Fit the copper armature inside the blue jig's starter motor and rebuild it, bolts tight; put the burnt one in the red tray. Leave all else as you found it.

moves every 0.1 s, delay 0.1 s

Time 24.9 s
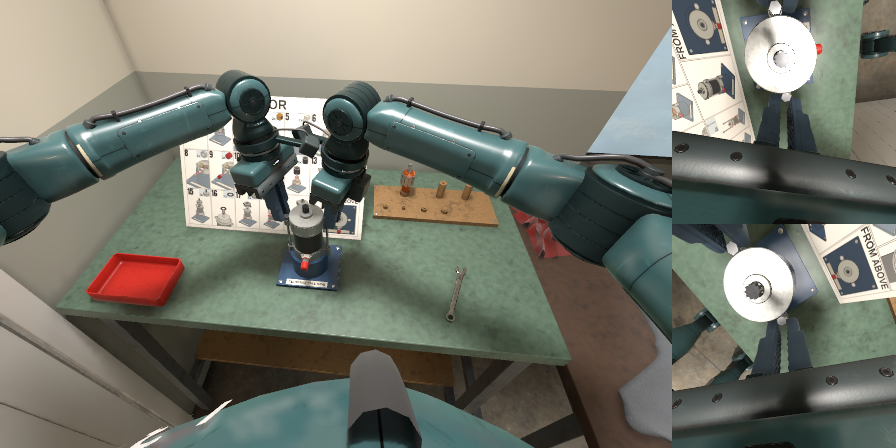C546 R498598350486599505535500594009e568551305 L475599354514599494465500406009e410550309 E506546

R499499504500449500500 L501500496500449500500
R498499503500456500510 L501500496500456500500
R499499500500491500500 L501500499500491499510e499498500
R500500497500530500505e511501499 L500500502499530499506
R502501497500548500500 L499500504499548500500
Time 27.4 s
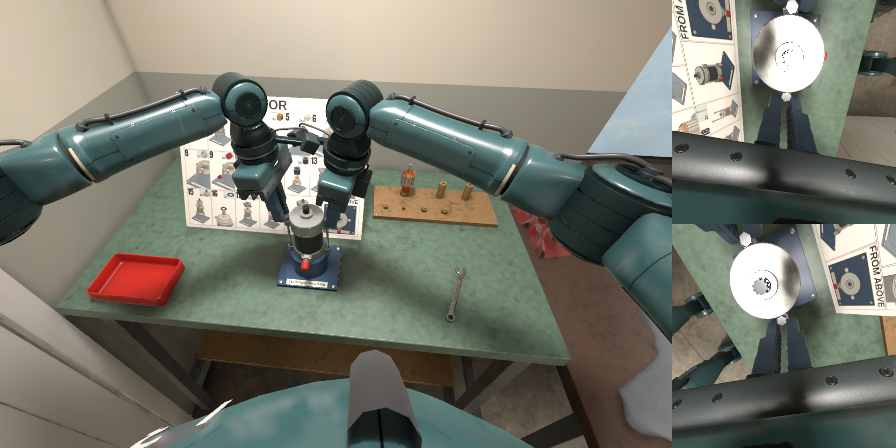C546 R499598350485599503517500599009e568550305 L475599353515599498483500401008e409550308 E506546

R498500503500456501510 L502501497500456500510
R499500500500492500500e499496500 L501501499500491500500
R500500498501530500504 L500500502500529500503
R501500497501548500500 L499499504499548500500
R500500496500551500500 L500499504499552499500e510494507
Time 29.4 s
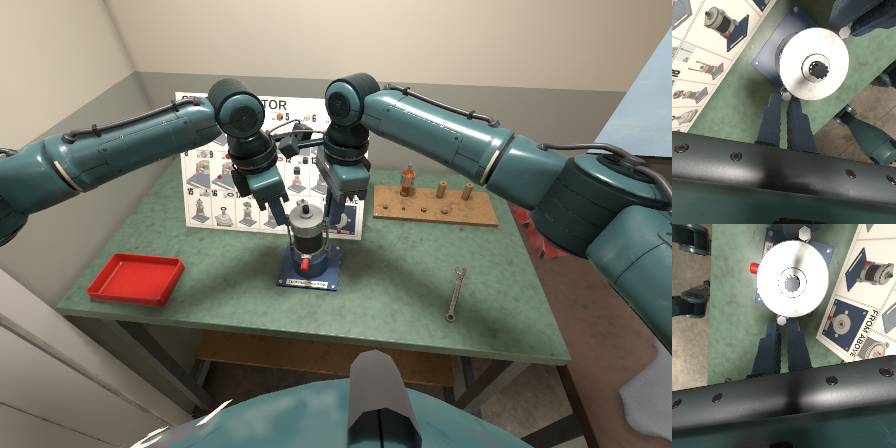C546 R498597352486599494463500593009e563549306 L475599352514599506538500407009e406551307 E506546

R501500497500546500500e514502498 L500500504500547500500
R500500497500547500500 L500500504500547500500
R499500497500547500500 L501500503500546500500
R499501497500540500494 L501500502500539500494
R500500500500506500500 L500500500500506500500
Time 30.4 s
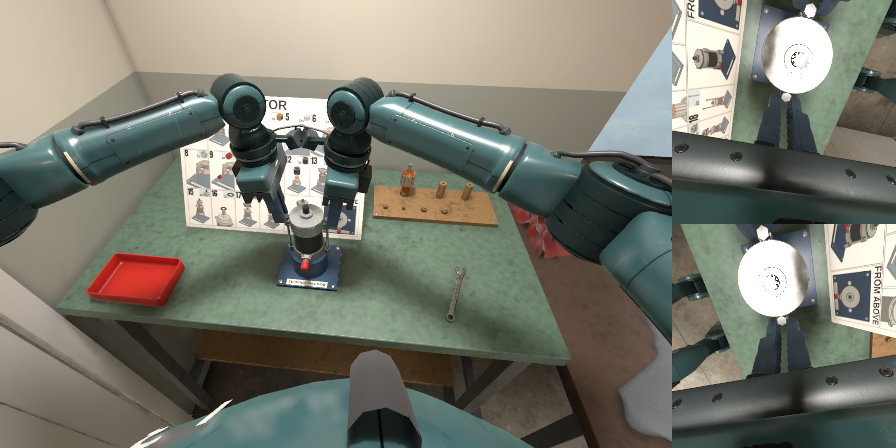C546 R499597351484599500498500600009e567550306 L475599353515599500502500400009e408550308 E506546

R499500500500491501500 L501500500500491500500
R500500498501530500506 L499501502500530500500e502496502
R502500497501548499500 L499500504500548500500
R500500496501551499500 L500500504500551500500
R499500496500551500500 L502500503499551500500
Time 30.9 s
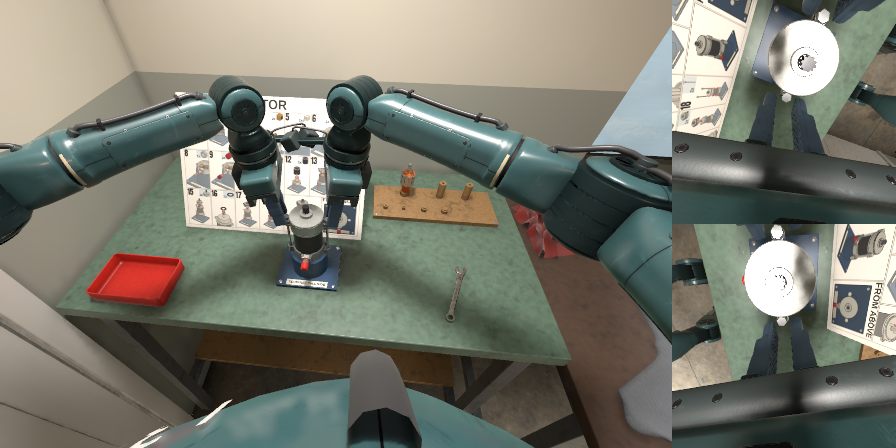C546 R498597350485599502511500599015e568550305 L475599353515599499489500401019e409550308 E506546

R499500498500545500493e504501499 L502499503499544499490
R500500500500509500500 L501500501500509499500
R500500502500470500495 L498500498501471500486
R500500504499453500495 L499500496501453501500e486499493
R500500504499449501500 L499500496500448500500
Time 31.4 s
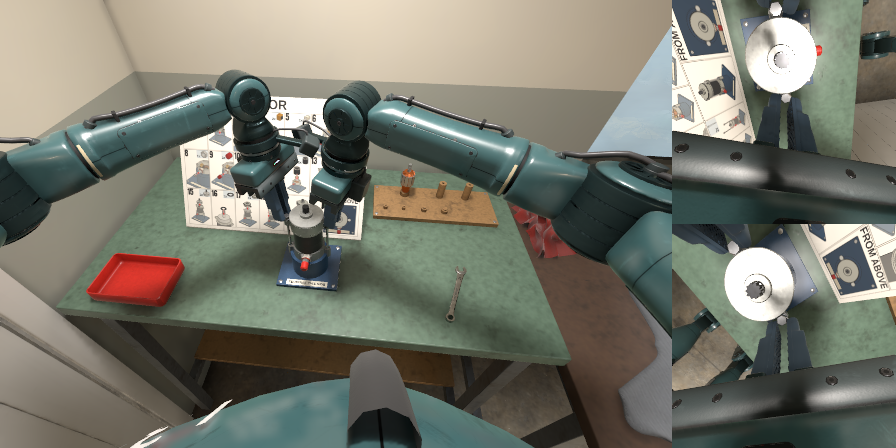C546 R498597350485599506535500594009e569550305 L476599354515599495465500407009e410550309 E506546

R499500503500448501500 L500501496500448500500
R499500503500455501510 L501501497500456500500
R499500500500491500500e497496501 L500501499500491500510
R500500498501530499500 L499501502499529500506
R502500497501548499500 L500500504499548500500
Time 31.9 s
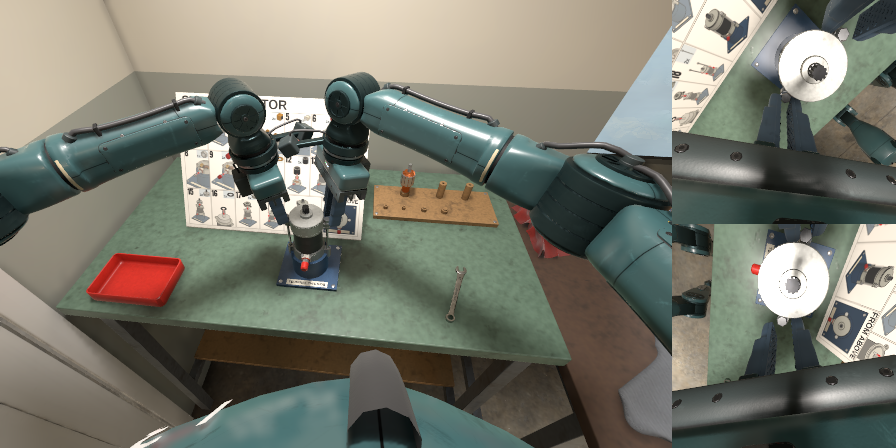C546 R498597351485599494467501594019e564548306 L476599352515599506533501406009e406550307 E506546

R500500497500551500500 L501499504500552500500
R499500497500551500500 L501500503500551500500e512495507
R499501497500544500490 L501500503500544500494
R500501499500509500500 L501499501500509499500
R501500502500471500487 L500500498500471500495
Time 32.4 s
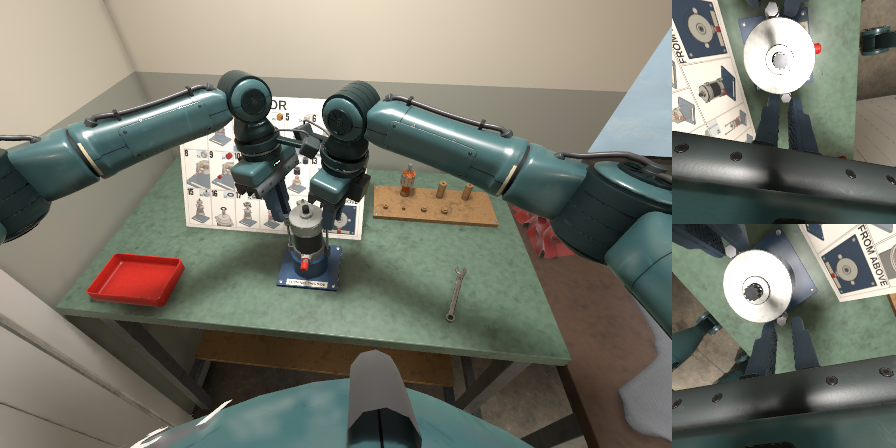C546 R498597350486599508552500585013e569550305 L476599354513599492448500415010e412549310 E506546

R501500504500453500500e495494502 L499500496501452500495
R500500504500449501500e491493503 L500500496501448500500
R499500504500449501500 L501500496500449500500e491500495
R498500503500455501500 L501500497500456500510e495500497
R499500500500490500510 L501500500500491499500
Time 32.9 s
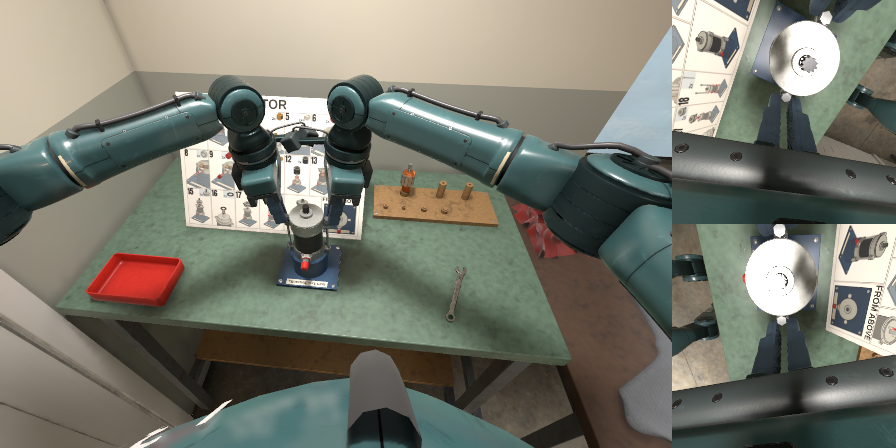C546 R499597351485599496479500598009e565548306 L475599352515599504521501402009e407550307 E506546

R500500497500530500506 L500500502499530499505
R501500497501548499500 L499500504499548500500
R500500497501551500500 L500500504500551500500
R499500496500552500500 L501500503500552500500e513494508
R499500497500545500494 L501500503500544500493
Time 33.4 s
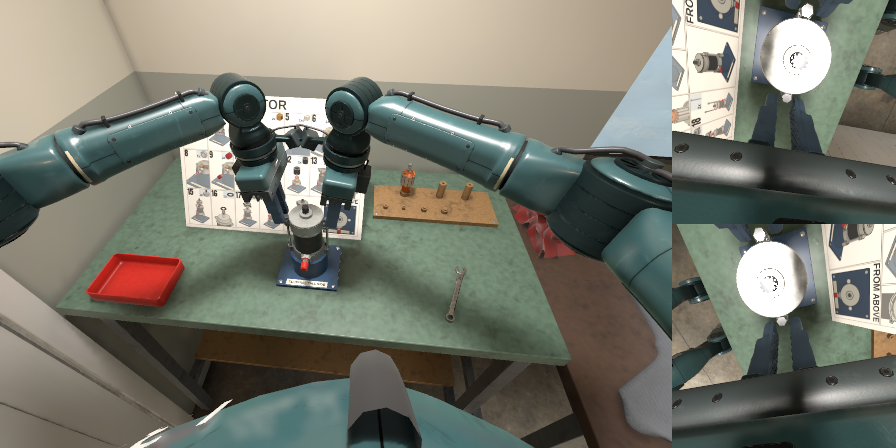C546 R498597350485599505530500596015e569550305 L476599354515599495470500405015e410549309 E506546

R499500499500509500500 L501499501500509500500
R501500502499470500495e498496501 L500500498500471500495
R501500504499452500495 L500500496501452500495
R500500504500449501500 L500500496501448500500
R499500504500449501500 L501500496500449500500
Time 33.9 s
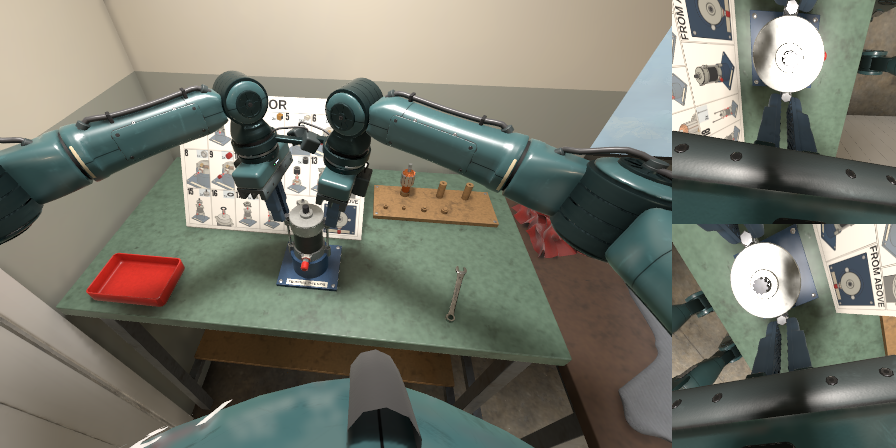C546 R499597350485599502516500599009e568549306 L475599353515599498483500401009e409549308 E506546

R498500503500456501510 L501500497500456500510e494498497
R499500500500491500500 L501500499500491499500
R500500498501529499503e510500499 L500500502500529499500
R501501497501548499500 L499500504500548500500
R500500497501551500500 L500500504500551500500
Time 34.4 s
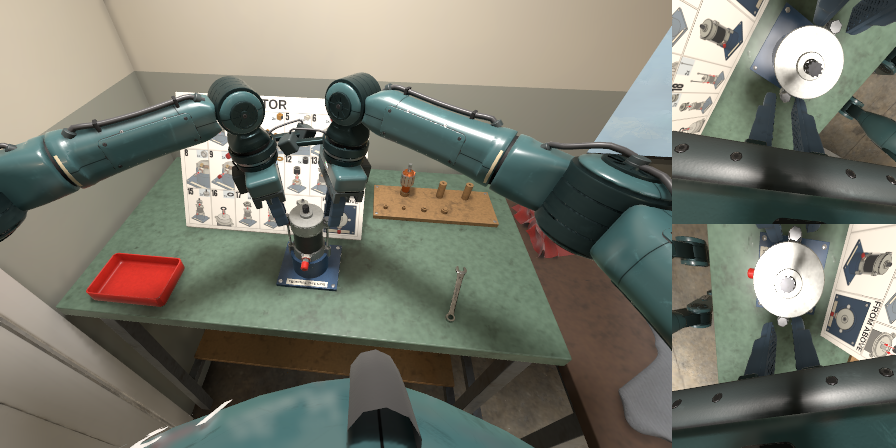C546 R498597351485599497483500598016e565548306 L476599353516599503518500402019e407549307 E506546

R499500496500552500500e509502498 L501500504499552500500
R499500497500545500493e504501499 L501500503500545500490
R500500499500509500500 L500500500500509500500
R501500502499470501495 L499500497500470500482
R500500503499452501495 L499500497501452500500
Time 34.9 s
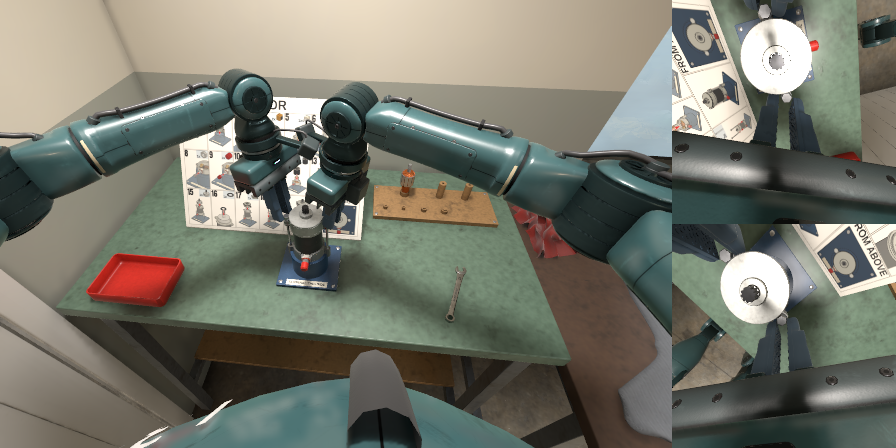C546 R498597350487599508550500587009e569550305 L476599354514599492450500413011e411549310 E506546

R500500504500449500500 L500500496501449500500
R499500504500449500500e486493503 L501501496500449500500e492500495
R498500503500455501510e486493502 L501501497500455500500e494500497
R499500500500491501500 L501501499500491500510
R500500498501530499503 L500501502499530500506
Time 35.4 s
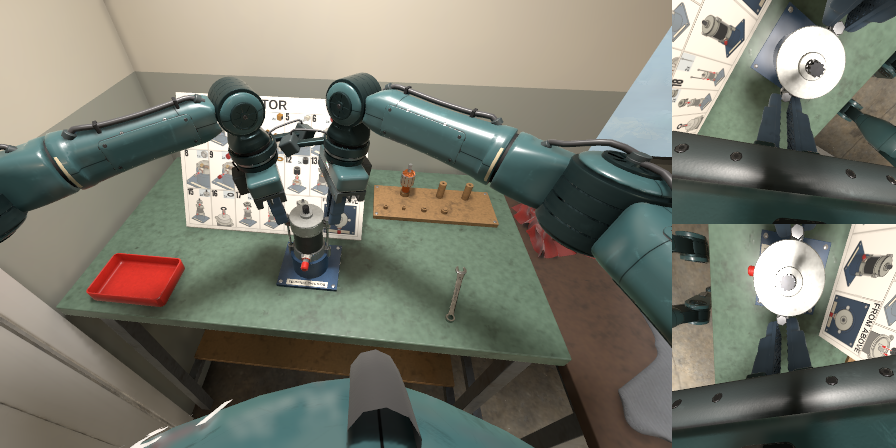C546 R498597352485599494464500593012e564547306 L476599352514599506536501407009e406550307 E506546

R501500497501548499500 L500500504499548500500
R500500496500551500500 L500499504500551500500
R499500496500551500500e508501499 L501499504500552500500e512495507
R499500497500545500493e504498500 L501500503500545500494e512494507
R500500500500511500500 L501500501500511500500
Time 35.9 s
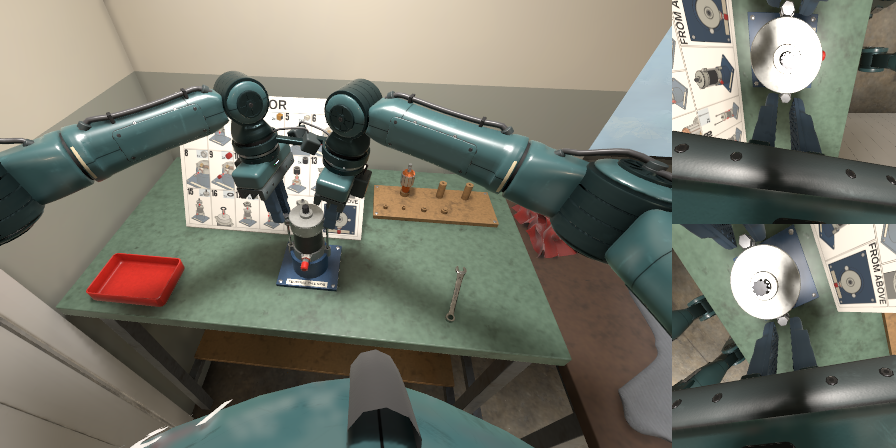C546 R498597350486599507546500589011e569549305 L476598354514599493453500412011e412548310 E506546

R501500502500474500495 L499501498500474500495
R501500503500457500495 L499501497500456500495
R501500503499454500495 L500501496500453500500
R500500504499453500500 L500501496501454500500
R500500503500457501500 L501501497500457500500e493500496
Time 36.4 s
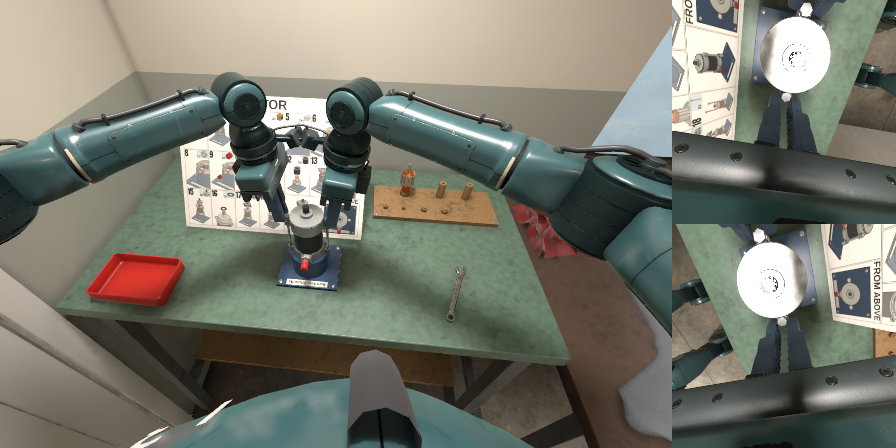C546 R498597351484599500504500600009e567548306 L475599353515599500497500400009e408550308 E506546

R500500502500473501500 L501501498500473500500
R500500501500490500500 L501501499500490500500
hold
hold
R501500499500520500510 L500501502499520500510
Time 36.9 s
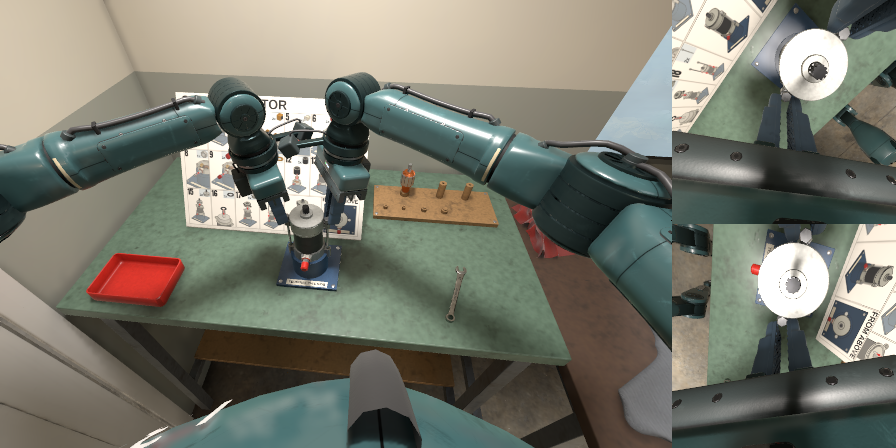C546 R498597351485599494463500593009e563548306 L476599352514599506538501407009e406550307 E506546

R501500497500539499506e513500499 L500501503499539500506
R500500497500546499500 L501501504500547500500
R499500497500546500500 L500499504500547499500
R499500496500547500500 L501499504500547499500
R499500497500540500493 L501500503500540500494e512494507
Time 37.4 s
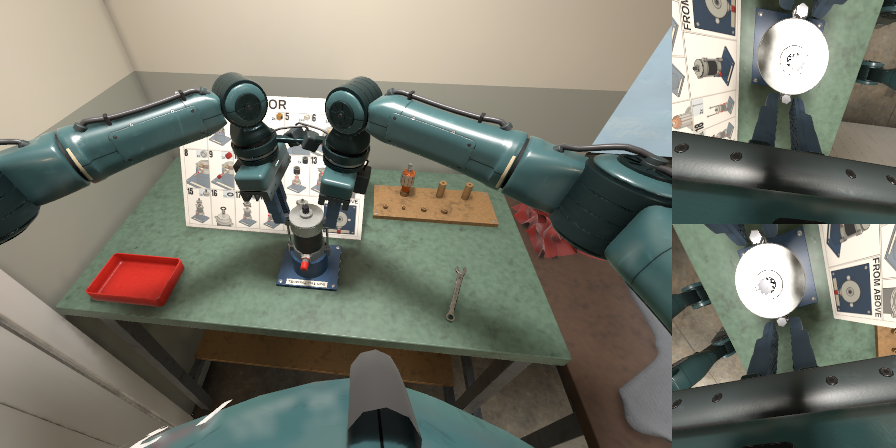C546 R498597350485599505533500594015e569549305 L475599354515599495467500406015e411549309 E506546

R500500500500506500500 L501500500500506500500
R501500502500469500495 L499500498500469500495
R501500503499452500495 L499500496501452500495
R500501504499449500495e489495502 L500500496501448500500
R500501504500449501500e487493503 L501500496500448500500
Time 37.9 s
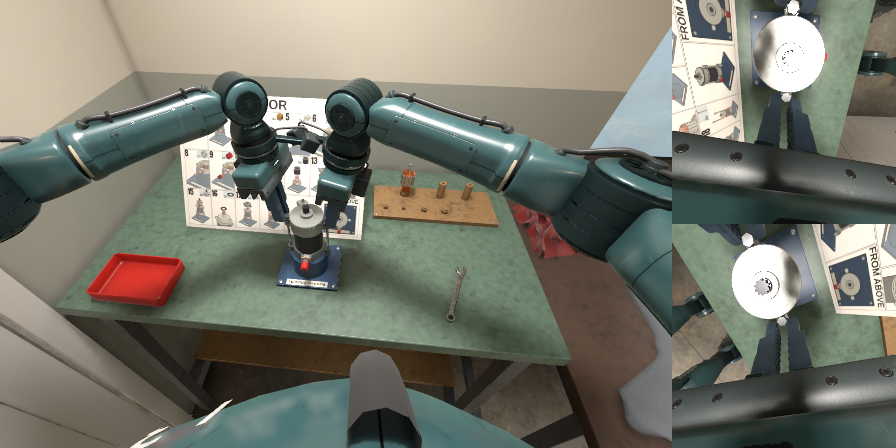C546 R498597350485599502517500599010e568549306 L475599353515599498483500401009e409549308 E506546

R499500503500456501510 L501500497500456500510
R500500501500491500500 L501500500500492500500
R500500498501529500500 L500500503499530500506
R501501497501548500500 L500500504499547500500
R500500496500551500500 L500500504500551500500e509494506
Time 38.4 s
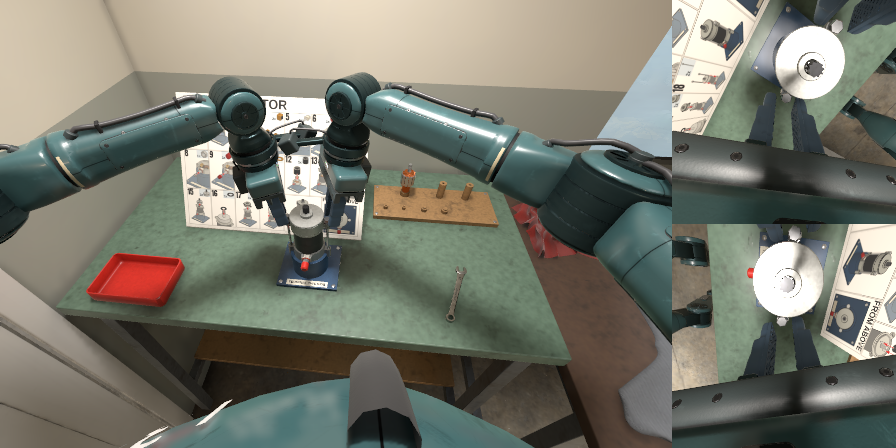C546 R498597351485599497483500598020e566548306 L476599353515599503517500401016e407550307 E506546

R499500496500552500500e507498500 L501500503500552500500
R499500497500545500489e504498500 L501499503500545500493
R500500500500509500500 L500500500500509500500
R501500502499470500484 L499500498500470500495
R501500504500452500500 L499500496500452500495
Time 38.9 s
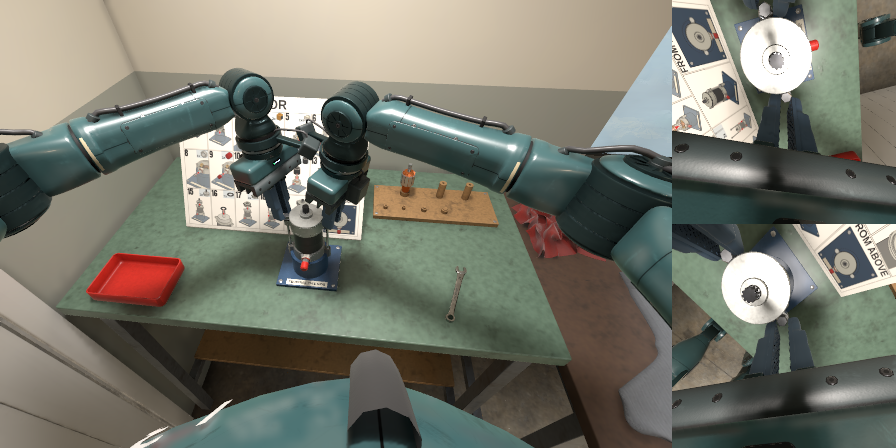C546 R498597349486599508550500587010e569548305 L476599354513599492450500413009e411548310 E506546

R500500504500449501500 L500500496501449500500
R499500504500449501500 L501500496500449500500
R498500503500455500500 L501500497500456499510e495501497
R499500500500491500510 L501500500500491499500
R500500497500530500506e511500499 L500500502499529500505
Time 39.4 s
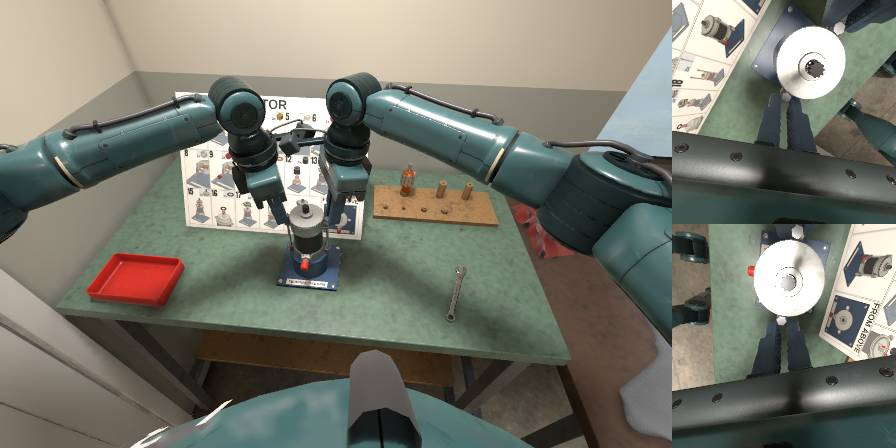C546 R498597352486599494464500593009e564547306 L476599352514599506536501407010e406550307 E506546

R501500497501548500500 L499500503499548500500
R500500497501551500500 L500500504500552500500
R498500496500551500500 L501500504500552500500
R499500497500545500494e503499500 L501500503500544500493
R500500499499509500500 L500500500500509500500
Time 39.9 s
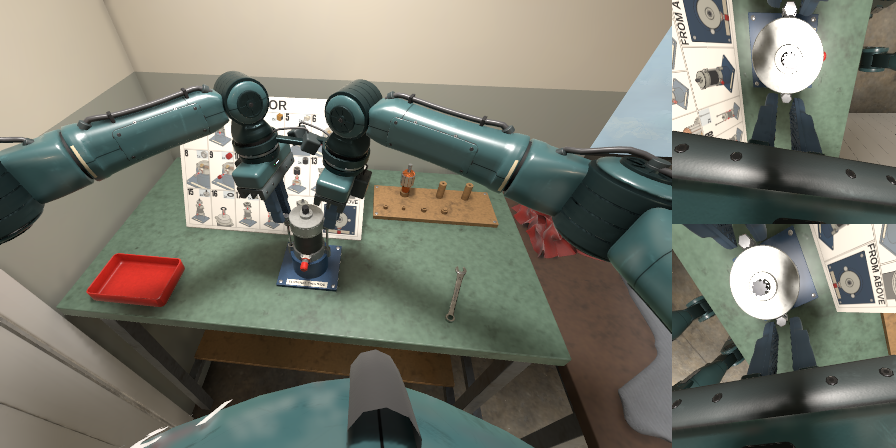C546 R498597350485599506538500592015e569549305 L476599354514599494461500408015e411549309 E506546

R501500502499470500495 L500500498500470500495e491499496
R501500504500452500495 L499500497501452500495
R501500504500449500500 L500500496501449500500
R500500504500449500500 L501500496500448500500
R500500503500456501510 L501500497500456500510e495500497
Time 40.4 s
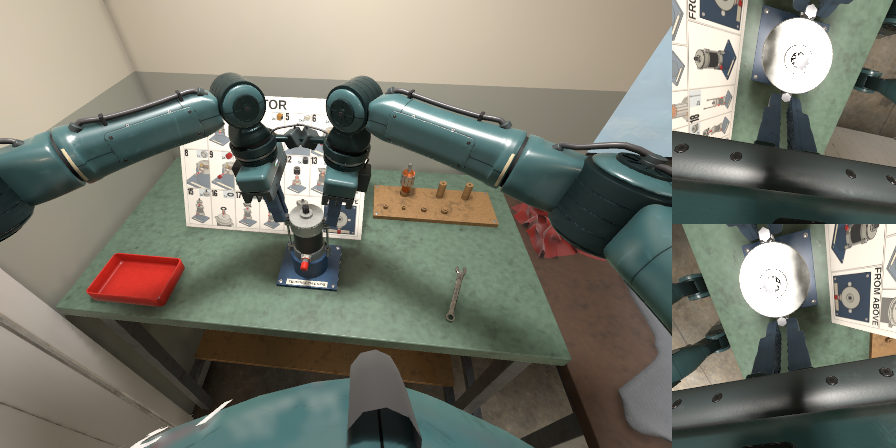C546 R498597351484599499498500600009e567548306 L475599353515599501502501400009e407549308 E506546

R500500501500492500500 L501500500500492500500
R501500498500529500500e511501499 L500501502499529500504
R501501497501547500500 L499501503499547500500
R500500497501551499500 L500500504500551499500
R498500496500551500500e507501499 L501499504500552499500
